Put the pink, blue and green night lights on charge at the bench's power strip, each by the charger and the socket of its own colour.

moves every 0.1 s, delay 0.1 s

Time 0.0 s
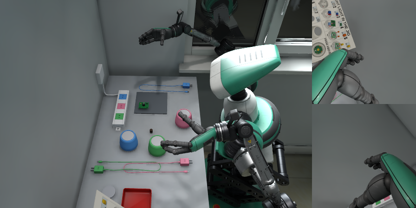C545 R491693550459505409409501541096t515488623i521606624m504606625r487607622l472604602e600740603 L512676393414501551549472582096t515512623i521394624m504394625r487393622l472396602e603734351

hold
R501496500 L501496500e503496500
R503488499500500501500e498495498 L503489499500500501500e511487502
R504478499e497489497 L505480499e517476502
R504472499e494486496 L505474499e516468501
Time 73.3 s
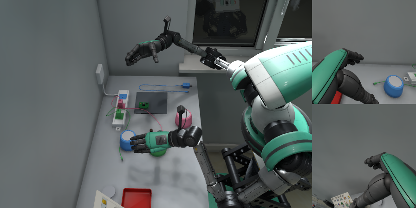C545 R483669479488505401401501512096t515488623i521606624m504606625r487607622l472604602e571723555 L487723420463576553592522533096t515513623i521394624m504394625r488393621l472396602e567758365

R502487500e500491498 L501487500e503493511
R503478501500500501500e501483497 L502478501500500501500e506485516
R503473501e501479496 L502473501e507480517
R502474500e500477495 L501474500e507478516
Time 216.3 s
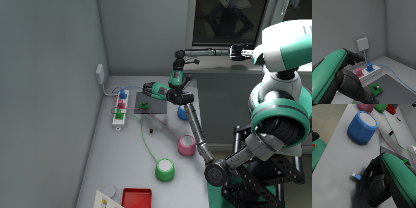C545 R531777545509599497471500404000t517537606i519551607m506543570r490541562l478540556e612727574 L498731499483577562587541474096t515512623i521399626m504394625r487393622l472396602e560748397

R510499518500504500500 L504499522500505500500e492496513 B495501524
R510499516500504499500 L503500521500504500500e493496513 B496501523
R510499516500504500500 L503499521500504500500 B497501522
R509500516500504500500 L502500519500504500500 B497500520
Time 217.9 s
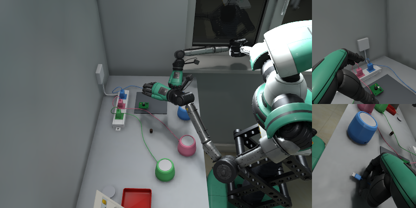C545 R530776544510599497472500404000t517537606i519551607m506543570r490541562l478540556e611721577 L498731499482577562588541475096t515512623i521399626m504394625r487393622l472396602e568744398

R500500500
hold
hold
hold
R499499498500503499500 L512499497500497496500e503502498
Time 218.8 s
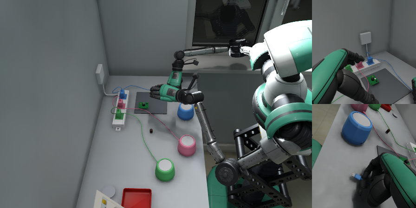C545 R529776542513599494462499408000t517537606i519551607m506543570r490541562l478540556e611721577 L510732496484577561594531486096t515512623i521399626m504394625r487393622l472396602e570746396

R493496489497515496500 L554527494504478485500e520516502
R493497490497514496500 L552534494504476486500e518513500
R493497489497514495500 L549536493505476486500e523516505
R493497488497515495500 L540530494505479488500e524516508
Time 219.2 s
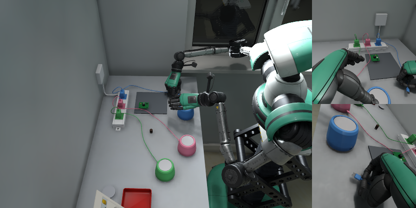C545 R526775537518598487444500417000t517537606i519551607m506543570r490541562l478540556e611722577 L531744493480577560598511519096t515512623i521399626m504394625r487393622l472396602e579753397

R493497489496515496500 L530522496504484491500
R493498490496515496500 L516512498502491495500
R493498489496514496500
R493499489496514496500
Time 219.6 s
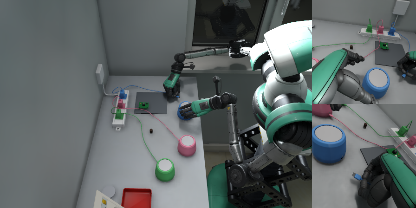C545 R523773532521595478428500431000t517537606i519551607m506543570r490541562l478540556e611722577 L541751492476576560593500537096t515512623i521399626m504394625r487393622l472396602e587758399

R494499489496514497500 L500500500
R495499491496512498500
R497499494497509498500
R498499497
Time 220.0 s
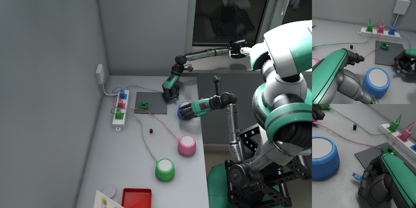C545 R521773528520593469417500445000t517537606i519551607m506543570r490541562l478540556e611723577 L541751492476576560593500537096t515512623i521399626m504394625r487393622l472396602e587758400

hold
hold
hold
L497508503
L494517507
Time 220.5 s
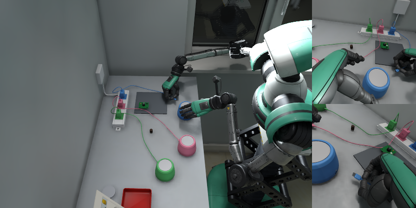C545 R521773527520593468415500447000t517537606i519551607m506543570r490541562l478540556e611723576 L541751492476576560593500537096t515512623i521399626m504394625r488393622l472396602e587758400

L492526511
L491529513
L492529513e502501503
L494526512e501500503
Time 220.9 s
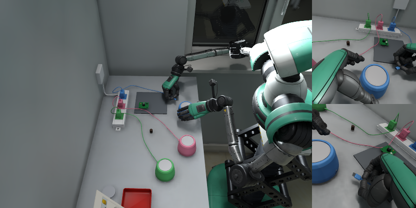C545 R521773527520593468415500447000t517537606i519551607m506543570r490541562l478540556e611723576 L538761496477577560593500537096t515512623i521399626m504394625r488393622l472396602e589759400

L496520510e501500504
L498514507e501501504
L499507504e500501502
hold
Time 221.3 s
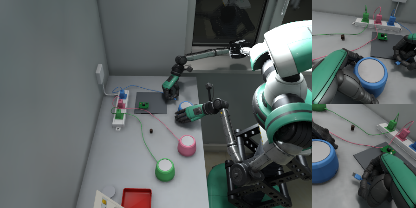C545 R521773527520593468415500447000t517537606i519551607m506543570r490541562l478540556e611723576 L536770500476577560593500537096t515512623i521399626m504394625r488393622l472396602e589759401

hold
Lt500493501i499500500m500503500r500503500l500502501
Lt500491501i500502500m500505500r500505500l500503502
Li500502500m500505500
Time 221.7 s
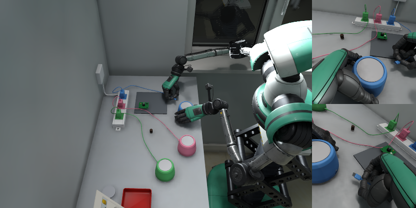C545 R521773527520593468415500447000t517537606i519551607m506543570r490541562l478540556e611723577 L536770500476576560593500537095t515507624i521400626m504395625r488395622l472397603e589759402

Lt500494500i500500499m500505500r500504500
Lt500499500i500493498m500505500r500504500l500503502
Li500493498m500505500r500504500l500504502
Lm500505500r500504500
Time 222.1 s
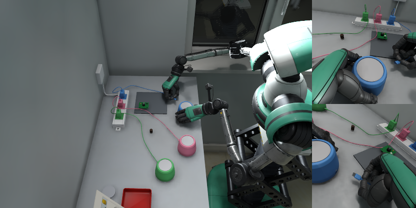C545 R521773527520593468415500447000t517537606i519551607m506543570r490541562l478540556e611723577 L536770500476576560593500537088t515504624i521399626m504402625r488401622l472400605e589759402

Lm500505500r500504500l500502501
Lm500505500r500504500l500502501
Lt500489501i500504501m500502500r500502500l500502501
Lt501468500i500514503m500506500
Lt503450494i499523503m500512499
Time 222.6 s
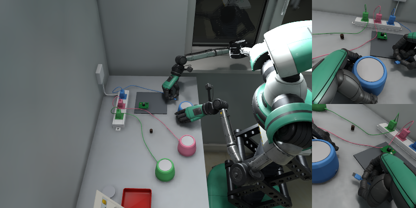C545 R521773527520593468415500447000t517537606i519551607m506543570r490541562l478540556e611723577 L536770500476576560593500537084t515501624i521401626m504405625r488406622l472404607e589759402

Lt503447491i499523503m501517499
Lt503447490i499523502r500501500l500501500
Lm501517499
Li500522502
hold
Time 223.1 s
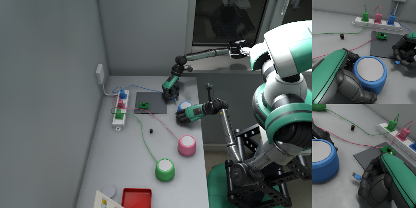C545 R521773527520593468415500447000t517537606i519551607m506543570r490541562l478540556e611723577 L536770500477576560593499537080t515500625i520403627m504406625r488407622l472406607e589759402

L500501500
L500505500
L500509500
hold
hold
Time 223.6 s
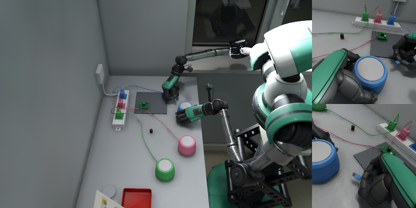C545 R521773527520593469415500447000t517537606i519551607m506543570r490541562l478540556e611723577 L536770500476576561593499537080t517500625i522403627m504406625r488407622l472405607e589760401

hold
R502505494509501503500
R506509488518501506500
R508511484521500507500
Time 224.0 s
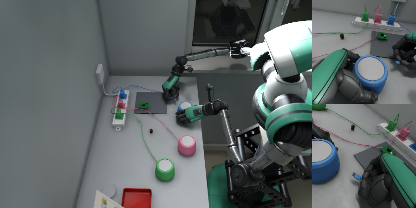C545 R521774527519594472415501447000t517537606i519551607m506543570r490541562l478540556e612723577 L536770500476576561593500537080t517500625i522403627m505406625r488407622l472405607e590760401

R507510486519500506500 Lt500447490
R505506488512500504500
R503502492505500502500
R502500496
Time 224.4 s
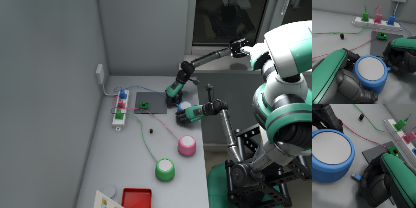C545 R524777522510599497415507448000t517537606i519551607m506543570r490541562l478540556e612722577 L536770500476576561593500537080t517500625i522403627m505406625r488407622l472405607e590760401

hold
hold
Lt499447490
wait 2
R499501501
R498501501
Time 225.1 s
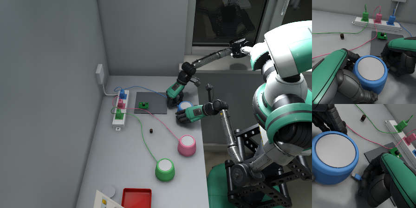C545 R524777521510599498415507448000t517537606i519551607m506543570r490541562l478540556e612722577 L536770500476576561593500537080t517500625i522403627m505406625r488407622l472405607e590760401

hold
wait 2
R500500500 Lt498447490
R501499500
hold
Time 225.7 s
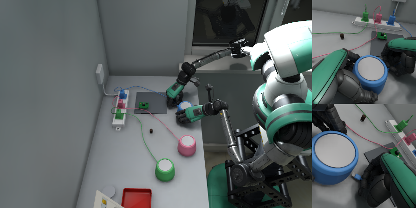C545 R524778520510599498415507448000t517537606i519551607m506543570r490541562l478540556e612722577 L536770500476576561593500537080t517500625i522403627m505406625r488407622l472405607e590760401

hold
R500500500
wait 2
R500501499
R501501498501499500500
R501501497
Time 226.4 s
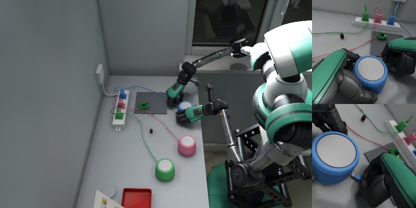C545 R525777520510599498415507448000t517537606i519551607m506543570r490541562l478540556e612722577 L536770500476576561593499537080t517500625i522403627m505406625r488407622l472405607e590760401

R501500497
R501500498
R502500497t501504498i501496498 L500508501t497448490i499522502
R502500496t501505498i501495498r500500499 L499508502
